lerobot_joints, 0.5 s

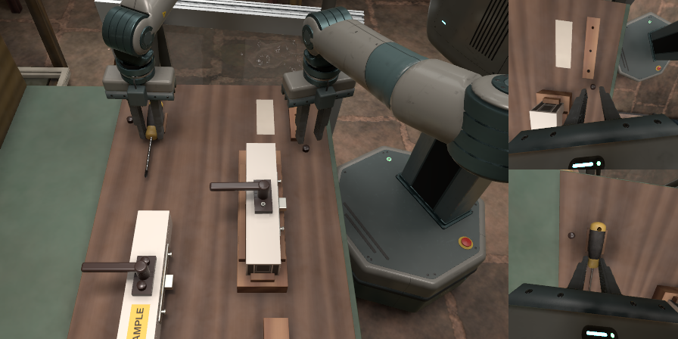R joints 97 23 -111 61 -76 77 -25, 770 -213 44, 1 0 -100, -87 49 -1, 26. L joints 104 12 -106 112 -82 73 -7, 486 -27 71, 0 -1 -100, -97 23 0, 30. Torso joints 637. Base. Camera 905 453 790, -30 -51 -80, -87 49 2
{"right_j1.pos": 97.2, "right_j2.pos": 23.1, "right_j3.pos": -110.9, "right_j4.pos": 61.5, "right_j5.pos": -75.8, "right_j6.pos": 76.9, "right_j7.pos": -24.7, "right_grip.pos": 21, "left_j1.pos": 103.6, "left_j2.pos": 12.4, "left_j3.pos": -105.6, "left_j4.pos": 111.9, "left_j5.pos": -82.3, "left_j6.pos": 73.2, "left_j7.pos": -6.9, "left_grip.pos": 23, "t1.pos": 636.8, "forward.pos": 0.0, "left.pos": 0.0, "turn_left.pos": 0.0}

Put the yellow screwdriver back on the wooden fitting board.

{"right_j1.pos": 96.5, "right_j2.pos": 23.0, "right_j3.pos": -110.9, "right_j4.pos": 61.3, "right_j5.pos": -76.0, "right_j6.pos": 76.3, "right_j7.pos": -24.7, "right_grip.pos": 0, "left_j1.pos": 103.6, "left_j2.pos": 12.4, "left_j3.pos": -105.6, "left_j4.pos": 111.9, "left_j5.pos": -82.3, "left_j6.pos": 73.2, "left_j7.pos": -6.9, "left_grip.pos": 23, "t1.pos": 636.9, "forward.pos": 0.0, "left.pos": 0.0, "turn_left.pos": 0.0}
